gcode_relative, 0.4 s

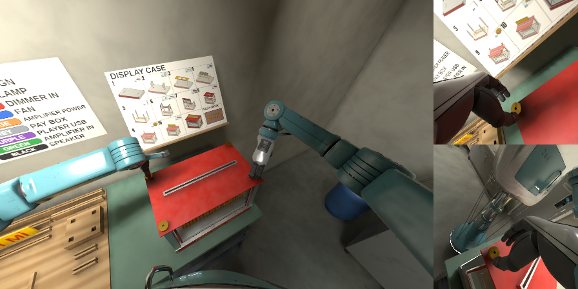R 439 -155 325, 0 0 -100, -84 54 0, 38, tips 15 20 124, 21 73 125, 4 73 126. L 444 266 326, -1 0 -100, -82 -57 0, 38, tips 15 -20 124, 21 -73 125, 4 -73 125. Base. Head 0 45. Camera 96 0 805, 71 0 -70, 0 -100 0

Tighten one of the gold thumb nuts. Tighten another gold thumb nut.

T1 G91 G1 X0.1 Y-0.4 Z-11.6 A0.0 B0.0 C0.0 S37.9
T2 G91 G1 X0.0 Y-0.6 Z-11.0 A0.0 B0.0 C0.0 S38.0
